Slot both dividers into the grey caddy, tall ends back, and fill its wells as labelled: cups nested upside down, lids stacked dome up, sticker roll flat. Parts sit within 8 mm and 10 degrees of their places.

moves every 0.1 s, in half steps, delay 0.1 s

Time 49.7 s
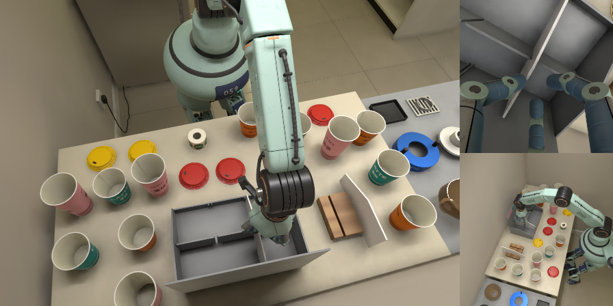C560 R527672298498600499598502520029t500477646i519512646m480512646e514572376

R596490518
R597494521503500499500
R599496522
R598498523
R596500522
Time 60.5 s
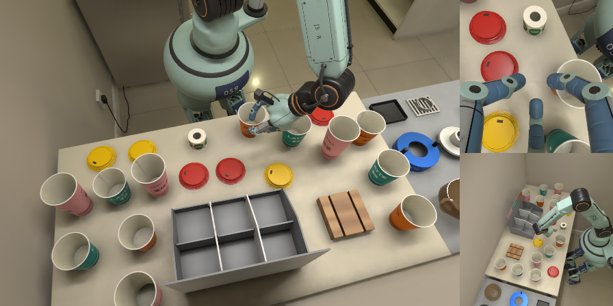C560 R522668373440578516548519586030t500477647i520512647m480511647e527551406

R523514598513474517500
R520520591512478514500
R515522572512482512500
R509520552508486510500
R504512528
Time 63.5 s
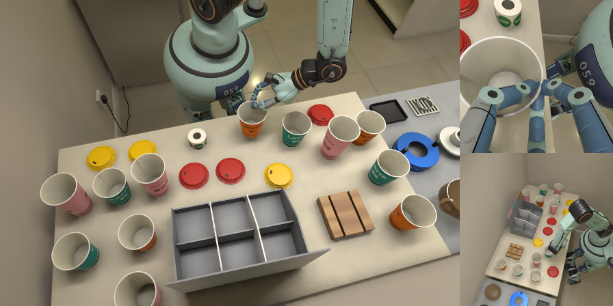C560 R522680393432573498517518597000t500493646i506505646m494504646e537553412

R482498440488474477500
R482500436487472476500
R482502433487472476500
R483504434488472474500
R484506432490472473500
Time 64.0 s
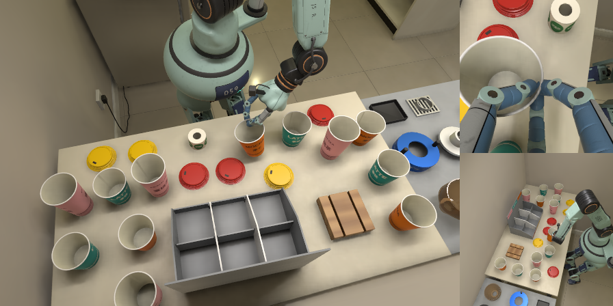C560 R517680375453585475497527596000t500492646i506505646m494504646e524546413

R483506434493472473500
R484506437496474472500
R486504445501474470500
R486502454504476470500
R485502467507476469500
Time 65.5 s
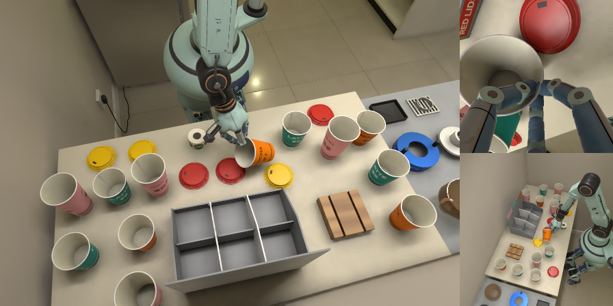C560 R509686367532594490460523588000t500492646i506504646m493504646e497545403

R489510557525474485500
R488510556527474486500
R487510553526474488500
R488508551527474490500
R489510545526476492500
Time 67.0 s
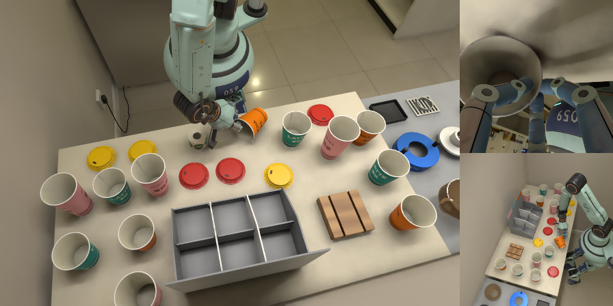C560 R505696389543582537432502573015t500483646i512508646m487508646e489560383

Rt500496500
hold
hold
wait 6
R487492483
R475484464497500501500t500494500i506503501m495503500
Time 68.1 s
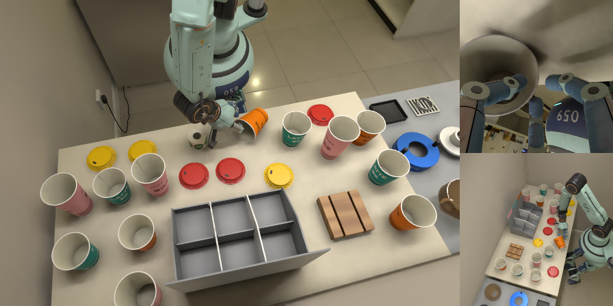C560 R504695388543582537432502573025t500479647i518511646m482510647e489559384

R478484454485500505500t500482500i516509501m485509500
R492488455474502508500t500473500i524513500m477514500
R503490455468502511500
R511492455464502513500
R518492455463502515500
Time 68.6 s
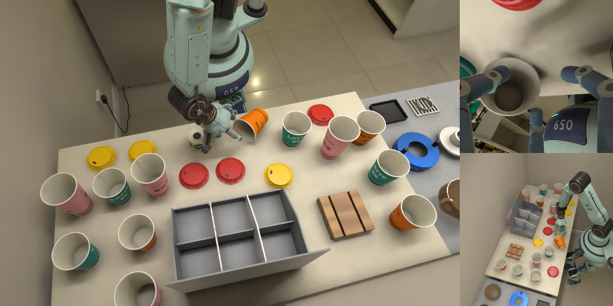C560 R502692377537591520432512572076t500453647i540523647m461523647e491552391

R521490457464500518500
R525486459467498520500
R531484460468498523500
R534484462468496525500
R537482466470494526500
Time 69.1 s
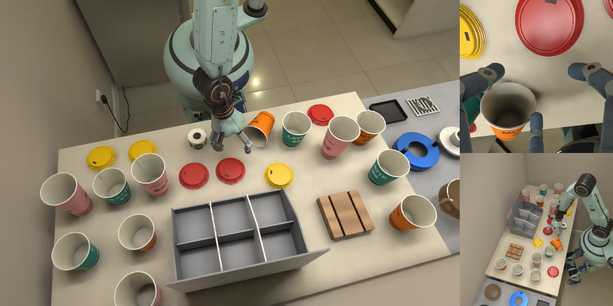C560 R508689364519598490428521566081t500451647i543524646m458524647e502546402

R539482470472494527500
R539482477474494529500
R540484487475494527500
R542484492474494529500
R540482503475494530500
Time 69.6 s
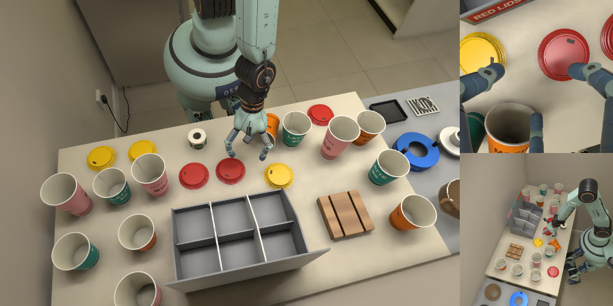C560 R518685357495594467420516557082t500451647i543524646m458524647e513545409

R540482515477496531500
R535480530478496533500
R533476543481498535500
R524474557483500536500
R518474567485500537500
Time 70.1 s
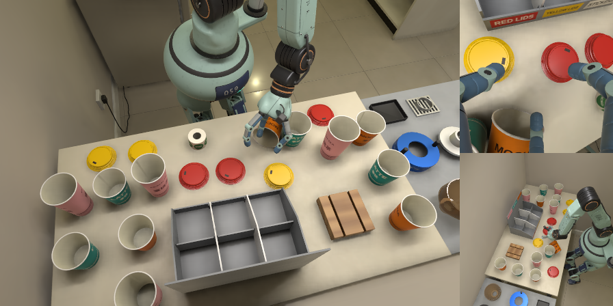C560 R528678366466578447415499553082t500451647i543524646m458524647e527546416

R511478574487498537500
R506484580489498538500
R499492583489496538500
R496502584489494538500
R499520583490490536500
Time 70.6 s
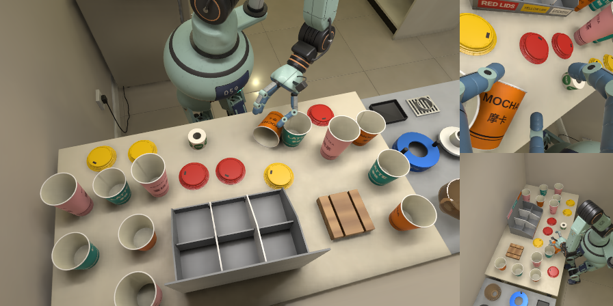C560 R529673386447558439417478551082t500451647i543524646m458524647e546553426

R503540576490488536500
R511562563491486534500
R520576549493484531500
R521570536495486525500
R516554524497490517500
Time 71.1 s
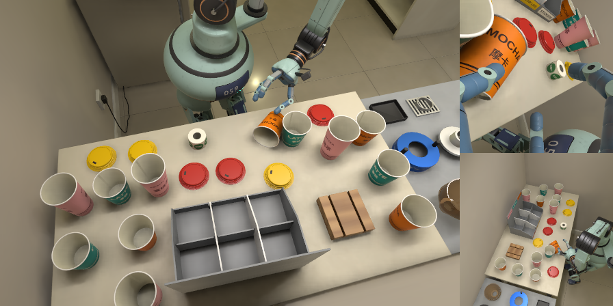C560 R532686403441534427421457544078t500456646i543524646m458524647e574581442

R506532510499496509500
R501512503
R500502500500500500500
hold
hold
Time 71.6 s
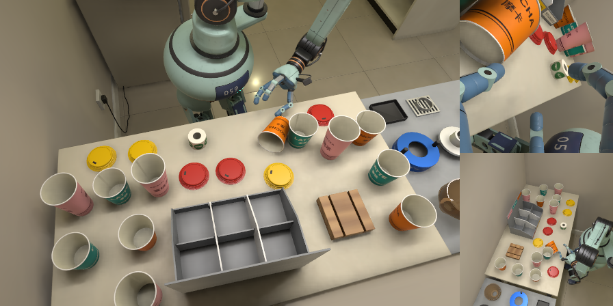C560 R533692406441529425423453542081t500451647i543524646m458524647e577587444

hold
hold
hold
R501498498501500498500t500501500i499500500m501499500
R511490502500506493500t500512500i489494500m510494500
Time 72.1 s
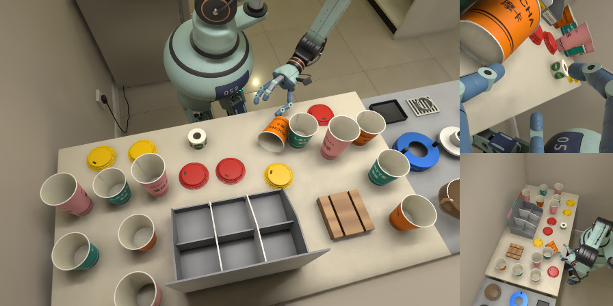C560 R533692405441530425422453542081t500451647i543524646m458524647e577587444

R519480504497512486500
R527470505493518480500t500512500i490494500m511494500
R531464502494522475500t500512500i490494500m511493500
R533462496493524473500t500512500i490494500m511493500
R531464491493524473500t500510500i490494500m510494500
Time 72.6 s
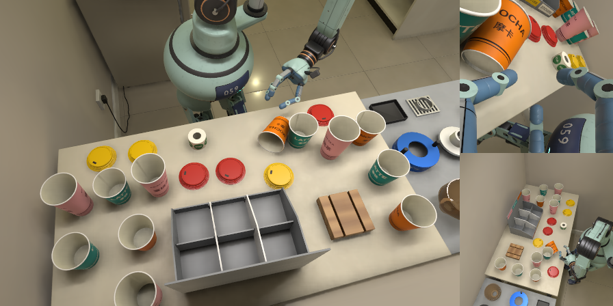C560 R540684406436538433423471557044t500471647i527515647m474515647e569574440

R532466489493524473500t500505498i493496498m508496497
R533468485493526473500t500503500i496498500m503498499
R532470482493526473500t500506498i493496497m508496497
R532474477493526473500t500512496i486492494m515492494
R534482474493524473500t500501500i498499500m502499500
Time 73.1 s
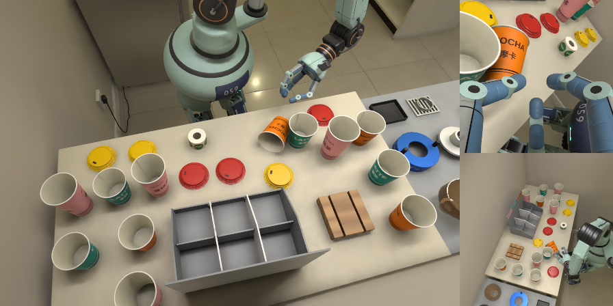C560 R549676402433552447435494576018t500482644i515509644m487508644e559562433

R536488468493524473500t500495502i505503503m493504503
R537494466495526474500t500493503m490505504
R534496467494524475500
R528498473496518479500
R520500479498512485500
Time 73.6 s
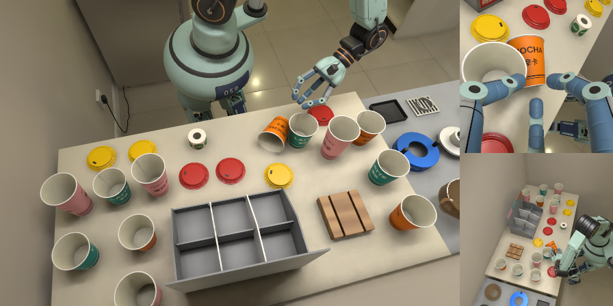C560 R559674393437566459455512588029t500477646i520511646m480511646e553559427

R509500489498508492500
R504500498
hold
R500500500
R498504499
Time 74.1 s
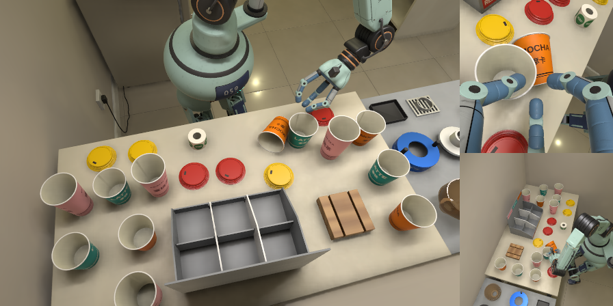C560 R560674392437567460457514589029t500477647i520511647m480511646e553559426

R491524495
R485546491t500505500i496498500m504498500
R481552489
R483546490t500505500i496498500m504498500
R490528494t500505500i496497500m504498500
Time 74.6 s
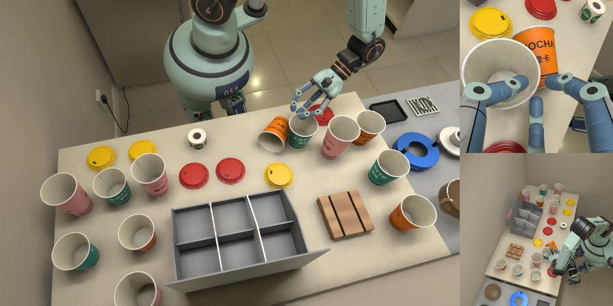C560 R556685390437567460457514589021t500482647i516510647m484509646e557565422

Rt500505500i496497500m504498500
Rt500505500i496497500m504498500
Rt500505500i495498500m504498500
Rt500505500i495498500m504497500
Rt500505500i495498500m504497500
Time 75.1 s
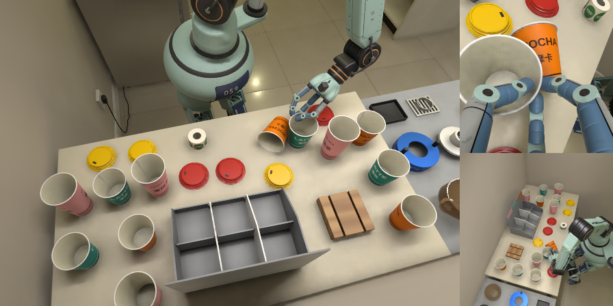C560 R555686390437567460457514589007t500490647i510506647m489506647e558565422

Rt500505500i495497500m505497500
Rt500500499i495496500m505497500
Rt500503498i497497498m503498498
Rt500507496i494495495m506496495
Rt500511494i490494492m510494492
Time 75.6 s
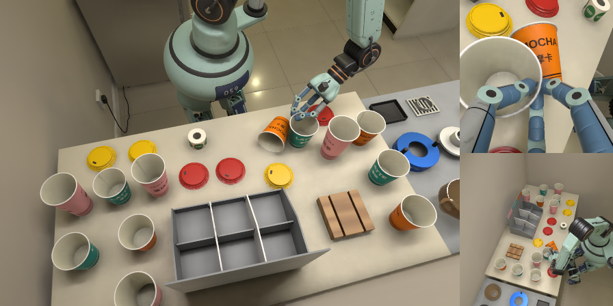C560 R555686390437567460457514589001t500491647i506504647m493504646e558565422

Rt500511494i489493492m511493493
R498496499i490493493m510493494
R498480496499498497500t500510495m509493494
R495466492500496493500
R489470484500492484500
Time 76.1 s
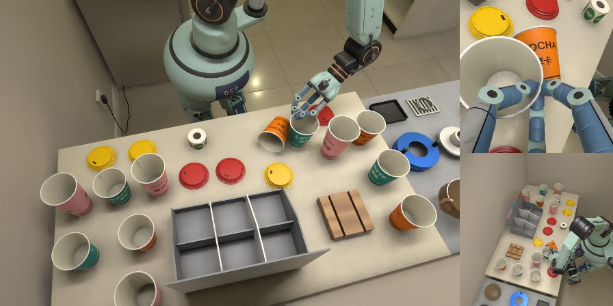C560 R555682389440568459456515589000t500493646i505504646m494504646e554561423

R483486474501488475500
R483494466501484470500
R480498463503482467500i491492494m508492494
R479498462504484465500
R477496461506484466500
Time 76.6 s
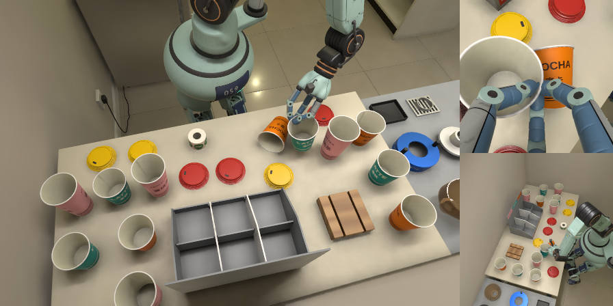C560 R551680380467582454450526583000t500493646i505504646m494504646e538549421

R478494459506484466500
R478494459509486466500
R478492463513488466500
R477490465515490467500
R476488470517490468500i492491494m507491494
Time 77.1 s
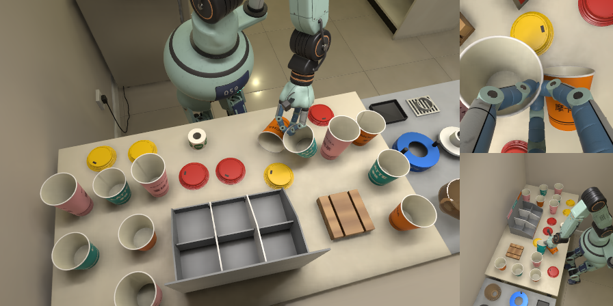C560 R545678369500592460450535579000t500493646i505504646m494504645e520542419

R476488474518492469500
R476488481518494474500
R478490487515496474500
R476490490513496475500
R465488496515494472500
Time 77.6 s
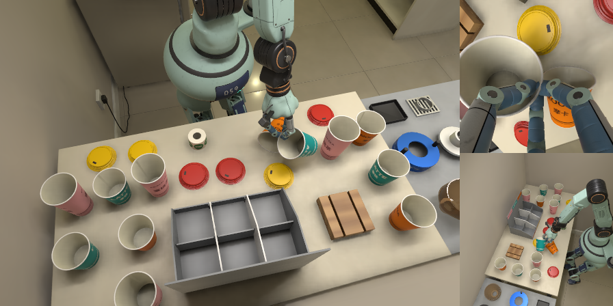C560 R538675364529593476454535582000t500492646i505504646m494504645e509540418

R451484504520492470500
R436480518524492472500
R425480532524492475500
R417486546526492480500
R411498552526492488500
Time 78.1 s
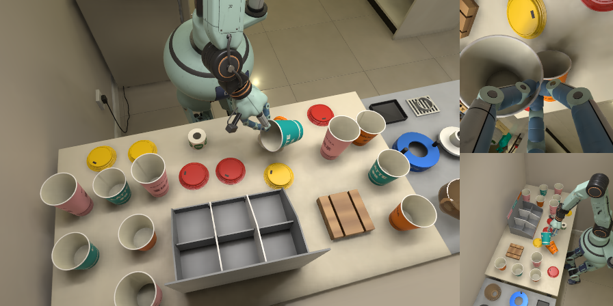C560 R522671372549587496456529585000t500492646i505504646m493504645e498539415

R409514551525494494500
R411530547523496497500
R413544544522496502500
R415554540521496503500i493492494m506491495
R420560536520498505500
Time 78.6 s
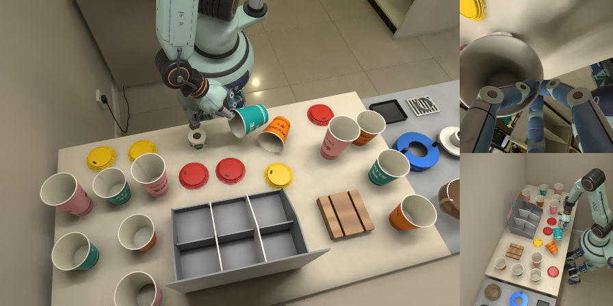C560 R498679385553584515454513588000t500492646i505504646m493503645e484546402

R428562531518498506500
R447560522513498505500
R466554514509498505500
R483548509
R493538503t500507497i496494497m504494497
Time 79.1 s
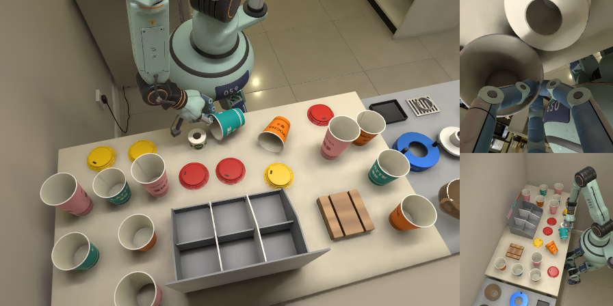C560 R485694391551583524453503588000t500492646i505504646m493503646e471557389

R498522499501500503500t500502499i499499499m501499499
Rt500499500i501501500m499501500
Rt500497500i503502500m497502500
Rt500493500i506503500m494503500
Rt500487499i510505500m488506500
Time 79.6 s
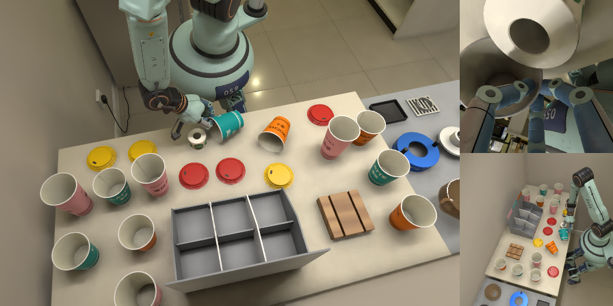C560 R485696391550583525453502588006t500488647i508506646m490506646e470560387

Rt500490500i509504501m491505501
Rt500495500m495503501
Ri503501500
Ri502501500
hold
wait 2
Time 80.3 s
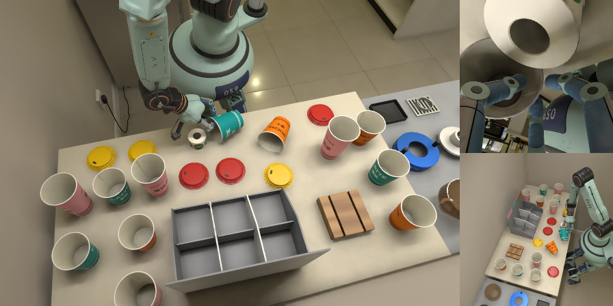C560 R485696391550583525453502588026t500479647i518511647m482510647e470560387

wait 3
R484490488
R468476476
R473452479
R488436486497500501500t500494500i505503500m495503500
R497446482489500507500t500482500i515509500m484509500
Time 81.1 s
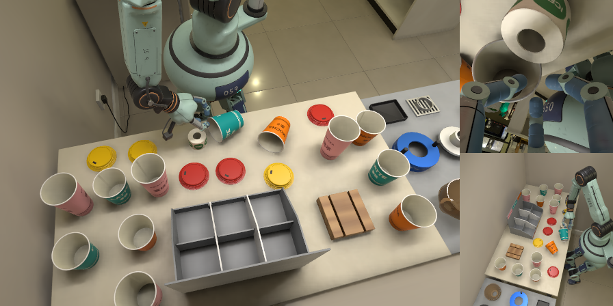C560 R480687387549584524453503588028t500478647i519511647m481511647e472553394

R502466473481500512500t500473500i523513500m476514500
R504486463475502515500
R508500456470500519500
R514506450469500521500t500497500
R517508447470500524500
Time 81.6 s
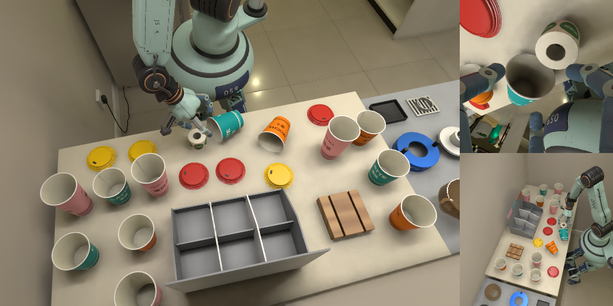C560 R481684374533594500451517586081t500451647i541524647m458524647e481546403

R520508447472498527500i501501500
R526508448474496529500
R531506451477494531500
R534506455481494533500
R537506462482492534500
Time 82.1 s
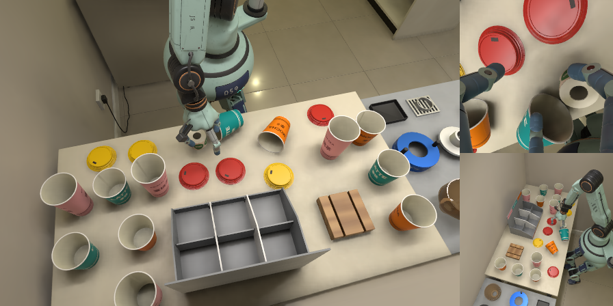C560 R487686362509598482443520580082t500451647i542524647m457525647e494544404

R538506467484490535500
R540506475484490535500
R544506482484490535500
R545504492486490536500
R543500502487492534500
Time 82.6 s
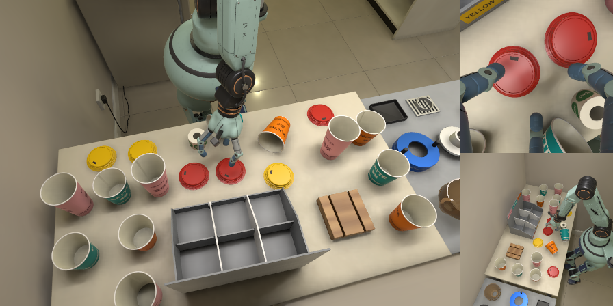C560 R499688356476592467430508571082t500451647i542524647m457525647e508547402

R544494517488494535500
R544488528488494535500
R544482543489494538500
R540476554492496537500
R535474565494496538500
